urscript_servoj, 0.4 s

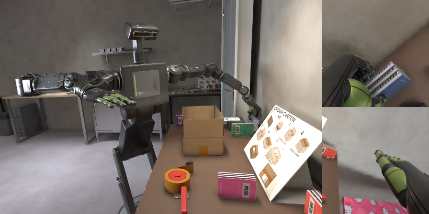R joints 56 94 -51 129 70 -31 28, 452 -297 348, 43 17 -89, 82 33 46, 28, tips 56 104 74, 26 141 100, 4 154 102, -18 145 98, -40 123 85. L joints 55 96 -100 61 122 -27 -4, 245 761 77, -12 -12 -99, -72 -68 17, 30, tips 16 -27 124, 21 -72 125, 4 -71 125, -13 -69 122, -27 -69 110. Torso joints 465. Base. Camera 1046 -480 528, -84 49 -23, 52 85 -7
servoj([0.9688, 1.6491, -0.8827, 2.2591, 1.2201, -0.5375, 0.4884]) # right
rq_move(180) # right
set_thumb([0.056, 0.104, 0.074]) # right
set_index([0.026, 0.141, 0.100]) # right
set_middle([0.004, 0.154, 0.102]) # right
set_ring([-0.018, 0.145, 0.098]) # right
set_little([-0.040, 0.123, 0.085]) # right
servoj([0.9561, 1.6827, -1.7401, 1.0592, 2.1316, -0.4745, -0.0756]) # left
rq_move(175) # left
set_thumb([0.016, -0.027, 0.124]) # left
set_index([0.021, -0.072, 0.125]) # left
set_middle([0.004, -0.071, 0.125]) # left
set_ring([-0.013, -0.069, 0.122]) # left
set_little([-0.027, -0.069, 0.110]) # left
set_torso([0.465])
set_base([0.000, 0.000, 0.0000])

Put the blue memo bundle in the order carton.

servoj([0.9679, 1.6510, -0.8838, 2.2579, 1.2228, -0.5340, 0.4855]) # right
rq_move(179) # right
set_index([0.027, 0.144, 0.096]) # right
set_middle([0.005, 0.153, 0.103]) # right
set_ring([-0.018, 0.144, 0.098]) # right
servoj([0.9569, 1.8040, -1.5446, 1.1643, 1.9340, -0.6344, 0.0450]) # left
rq_move(215) # left
set_thumb([0.020, -0.068, 0.105]) # left
set_index([0.021, -0.047, 0.118]) # left
set_middle([0.005, -0.056, 0.120]) # left
set_ring([-0.012, -0.063, 0.120]) # left
set_little([-0.027, -0.067, 0.110]) # left
